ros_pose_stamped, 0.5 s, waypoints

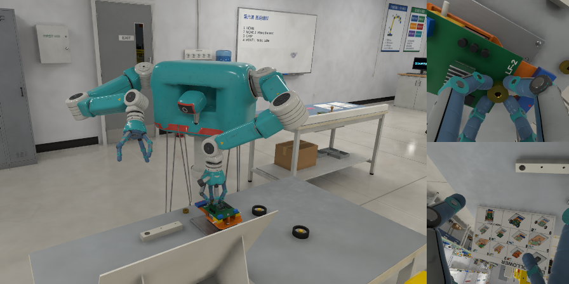R 428 -82 1118, 55 28 -79, -17 96 23, 96, tips 0 -55 123, 96 0 109, 0 55 123, -93 0 112. L 301 166 941, -1 0 -100, 60 -80 -1, 23, tips 0 18 122, 17 0 123, 0 -19 123, -19 0 123. Base. Camera 1285 545 1498, -89 -35 -30, -37 93 2
right_pose: {position: {x: 0.4284, y: -0.0817, z: 1.1183}, orientation: {x: -0.046, y: 0.945, z: 0.135, w: 0.296}}
right_gripper: {position: 0.0957}
right_thumb: {thumb_x: 0.0000, thumb_y: -0.0545, thumb_z: 0.1233}
right_index: {index_x: 0.0963, index_y: 0.0000, index_z: 0.1085}
right_middle: {middle_x: 0.0000, middle_y: 0.0546, middle_z: 0.1234}
right_ring: {ring_x: -0.0927, ring_y: 0.0000, ring_z: 0.1116}
left_pose: {position: {x: 0.3008, y: 0.1660, z: 0.9410}, orientation: {x: -0.948, y: -0.319, z: 0.006, w: 0.004}}
left_gripper: {position: 0.0231}
left_thumb: {thumb_x: 0.0000, thumb_y: 0.0175, thumb_z: 0.1225}
left_index: {index_x: 0.0171, index_y: 0.0000, index_z: 0.1228}
left_middle: {middle_x: 0.0000, middle_y: -0.0190, middle_z: 0.1231}
left_ring: {ring_x: -0.0188, ring_y: 0.0000, ring_z: 0.1233}
base: {forward: 0.0000, left: 0.0000, turn_left: 0.000}

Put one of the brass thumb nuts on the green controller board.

right_pose: {position: {x: 0.4287, y: -0.0818, z: 1.1181}, orientation: {x: -0.046, y: 0.944, z: 0.135, w: 0.296}}
right_gripper: {position: 0.0965}
right_thumb: {thumb_x: 0.0000, thumb_y: -0.0548, thumb_z: 0.1233}
right_index: {index_x: 0.0956, index_y: 0.0000, index_z: 0.1086}
right_middle: {middle_x: 0.0000, middle_y: 0.0551, middle_z: 0.1232}
right_ring: {ring_x: -0.0967, ring_y: 0.0000, ring_z: 0.1078}
left_pose: {position: {x: 0.3025, y: 0.1651, z: 0.9452}, orientation: {x: -0.947, y: -0.321, z: 0.004, w: 0.003}}
left_gripper: {position: 0.0275}
left_thumb: {thumb_x: 0.0000, thumb_y: 0.0198, thumb_z: 0.1226}
left_index: {index_x: 0.0197, index_y: 0.0000, index_z: 0.1223}
left_middle: {middle_x: 0.0000, middle_y: -0.0209, middle_z: 0.1225}
left_ring: {ring_x: -0.0209, ring_y: 0.0000, ring_z: 0.1227}
